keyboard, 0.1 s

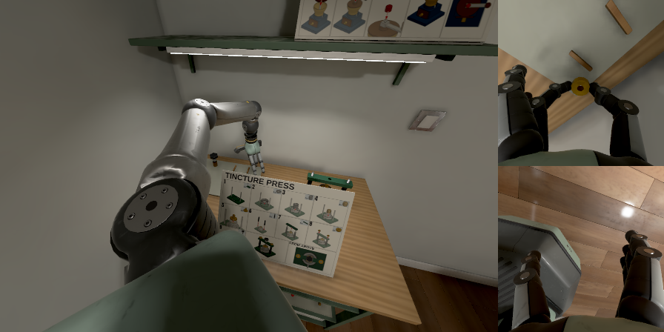R 201 1122 -374, 14 99 -6, 12 -8 -99, 126, tips 0 -75 145, 23 74 147, 0 74 147, -23 74 147. L 20 589 712, 6 100 2, -39 0 92, 23, tips 0 21 144, 23 -85 141, 0 -20 146, -23 -87 141. Base. Head 58 41. Camera 1498, 0 65 76, 100 0 0

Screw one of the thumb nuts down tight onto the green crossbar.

L> d23 r3 s9 i1 q7 l1 x15 index 0 1 1 ring 0 2 1
